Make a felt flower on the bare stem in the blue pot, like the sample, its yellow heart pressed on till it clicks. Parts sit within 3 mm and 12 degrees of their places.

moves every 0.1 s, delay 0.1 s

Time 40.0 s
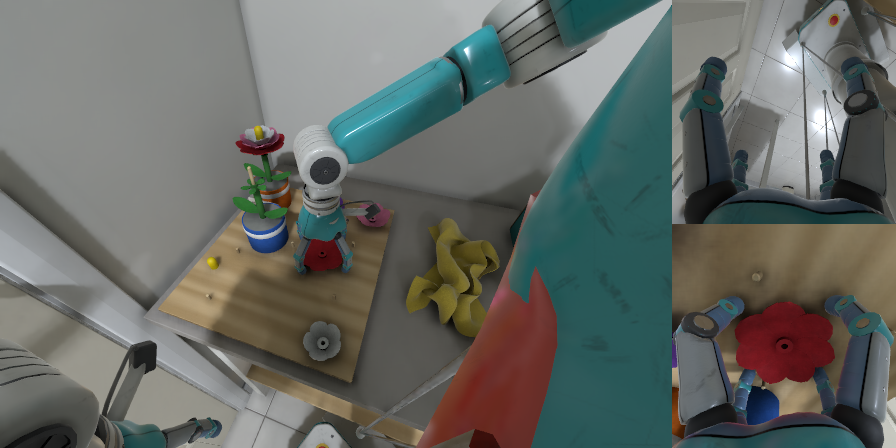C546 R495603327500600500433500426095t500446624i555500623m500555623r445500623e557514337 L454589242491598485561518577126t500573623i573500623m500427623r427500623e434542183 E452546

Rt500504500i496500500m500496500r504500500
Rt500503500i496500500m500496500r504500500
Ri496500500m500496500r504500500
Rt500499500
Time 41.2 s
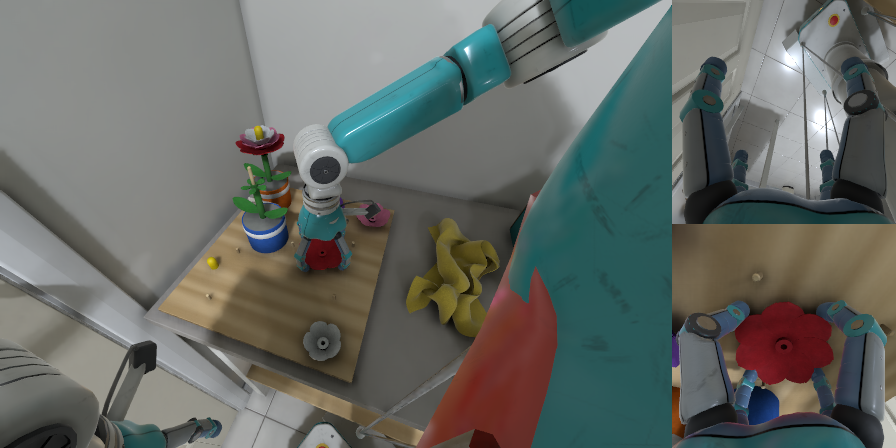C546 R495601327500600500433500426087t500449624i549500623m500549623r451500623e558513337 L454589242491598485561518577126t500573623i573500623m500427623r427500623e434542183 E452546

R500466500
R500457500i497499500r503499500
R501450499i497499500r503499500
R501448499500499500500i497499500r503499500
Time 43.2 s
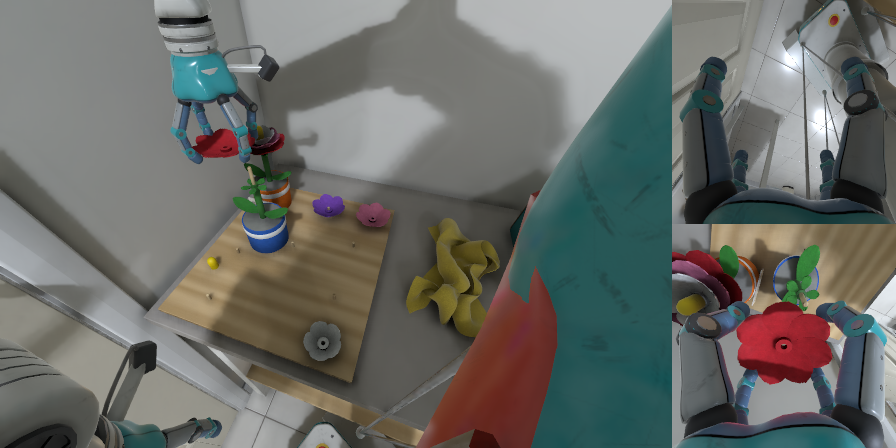C546 R457553342500600500434500425086t500449623i548500623m500548623r451500623e529492343 L454589242491598485561518577126t500573623i573500623m500427623r427500623e434542183 E452546

Ri498498500r503498500
Ri498499500r502499500
R504499498t500501500i499500500m500499500r501500500
R509500496t500499500i501500500m500501500r499500500
R515501493
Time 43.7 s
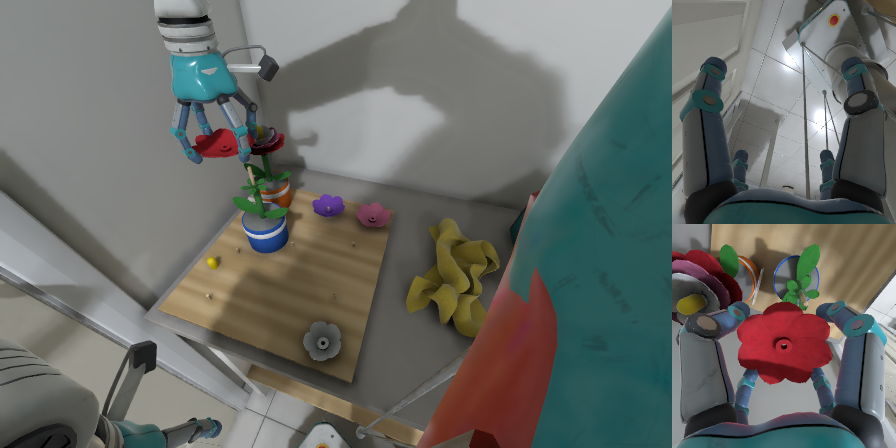C546 R457553342500600500434500425086t500450623i548500623m500549623r451500623e529492343 L454589242491598485561518577126t500573623i573500623m500427623r427500623e434542183 E452546

R520503490501500500500e517498506
R519505490e514501504
R514505492e511503502
R507503495r501500500e507502501
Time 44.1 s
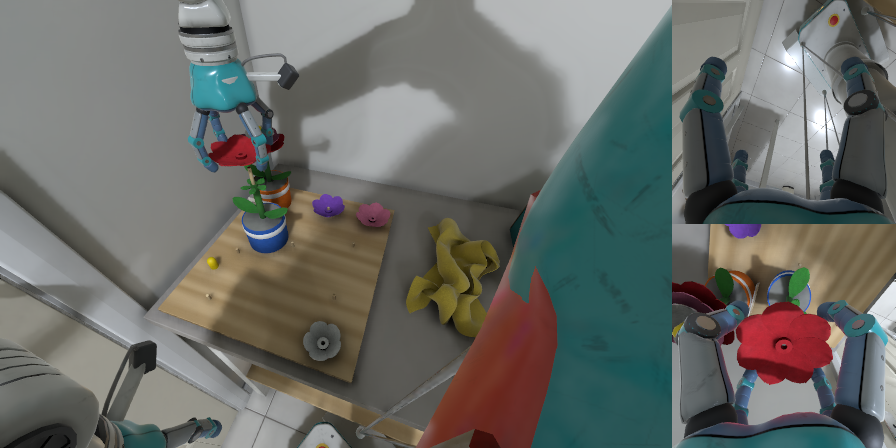C546 R464554339500600501434501425088t500449623i549500623m500550623r450500623e536492345 L454589242491598485561518577126t500573623i573500623m500427623r427500623e434542183 E452546

Rm500499500e501501500
hold
hold
R501499499
R501500499
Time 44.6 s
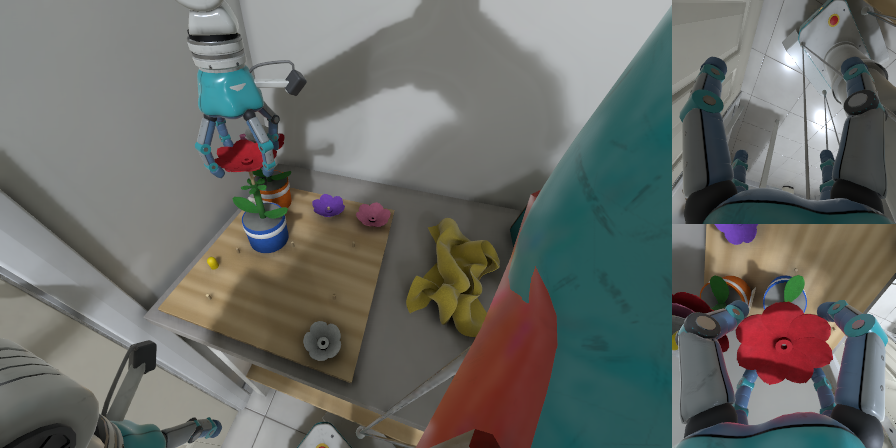C546 R466555338500600501434501425088t500448623i549500623m500550623r450500623e537493345 L454589242491598485561518577126t500573623i573500623m500427623r427500623e434542183 E452546

R500501499
R500502500
R500502500
R500502499r502500500
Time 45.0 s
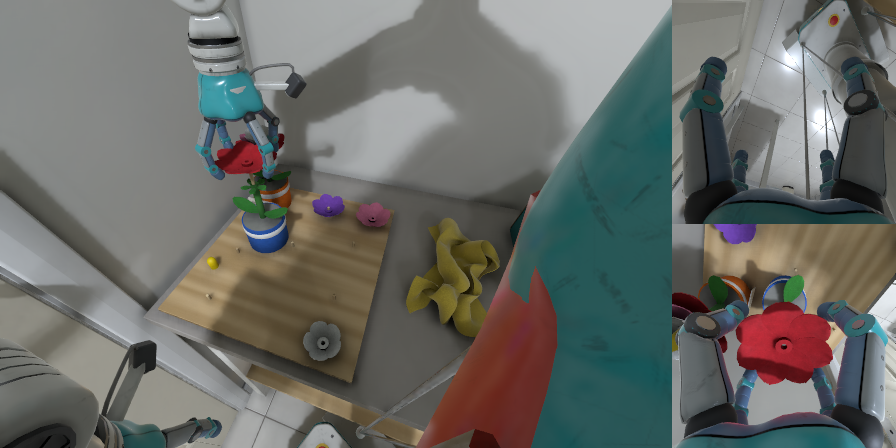C546 R466556337500600501434501425088t500448623i549500623m500550623r450500623e537493345 L454589242491598485561518577126t500573623i573500623m500427623r427500623e434542183 E452546

R501501499
R501501499
R501502500
R500503500
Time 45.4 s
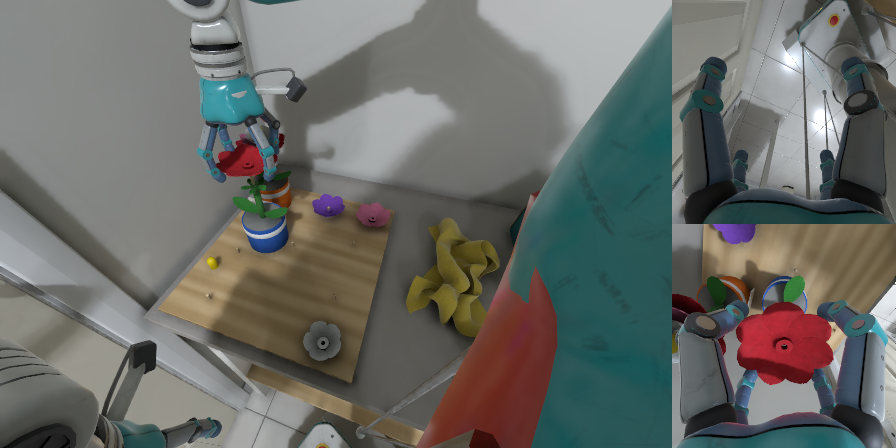C546 R466558337500600501434501425088t500448623i549500623m500550623r451500623e537494345 L454589242491598485561518577126t500573623i573500623m500427623r427500623e434542183 E452546

hold
Rt500501500
Rr501500500
hold
R501499499
R501501499
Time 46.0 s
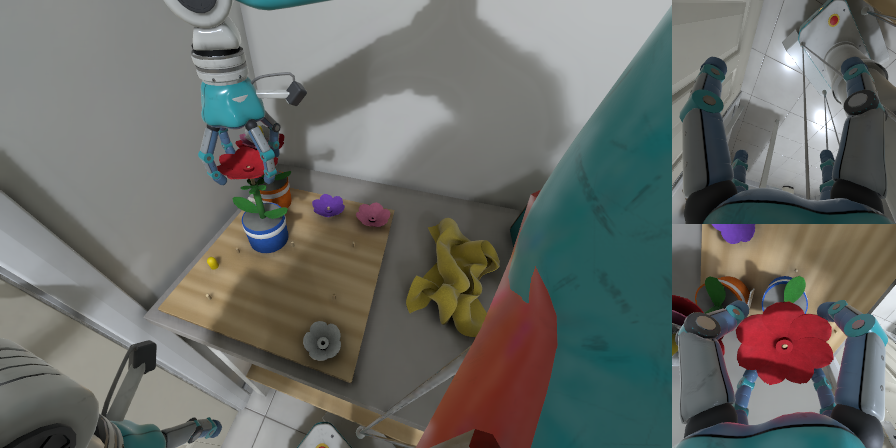C546 R466559337500600501434501425088t500449623i549500623m500550623r451500623e537494345 L454589242491598485561518577126t500573623i573500623m500427623r427500623e434542183 E452546

R501504500
R500509500t500501500
R500512499
R500510499
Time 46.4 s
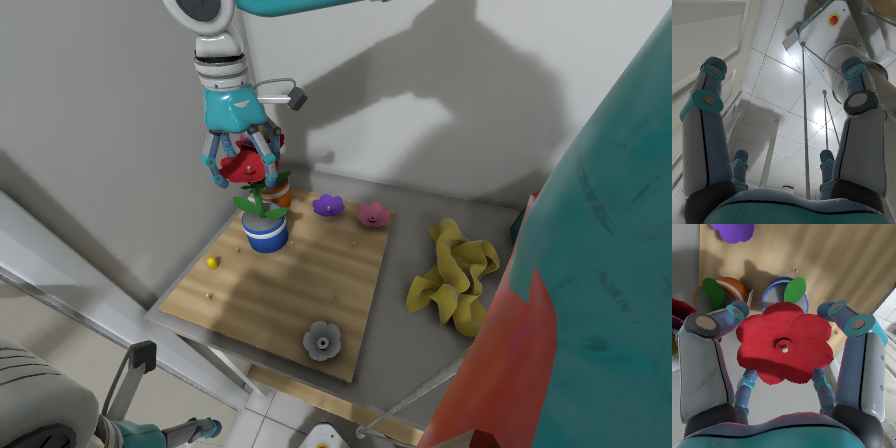C546 R466561338500600501434500425087t500449623i549500623m500550623r451500623e537495344 L454589242491598485561518577126t500573623i573500623m500427623r427500623e434542183 E452546

R500506499t500496500i504500500m500504500r496500500
R501503500t500491500i509500500m500509500r489500500
R501500500t500490500r490500500
Rt500496500r494500500
